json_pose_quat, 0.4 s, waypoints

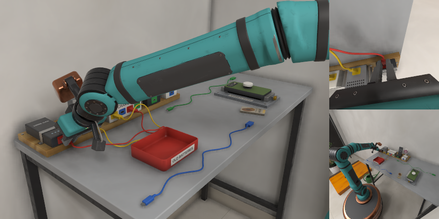R 723 108 46, 67 -9 -74, 13 99 0, 12. Camera 131 576 431, 49 -78 -39, -85 -53 0
{"arm": {"position": [0.723, 0.108, 0.046], "rotation": [0.359, 0.061, 0.931, -0.025], "gripper": 0.012}}

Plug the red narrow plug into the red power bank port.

{"arm": {"position": [0.732, 0.107, 0.046], "gripper": 0.000}}
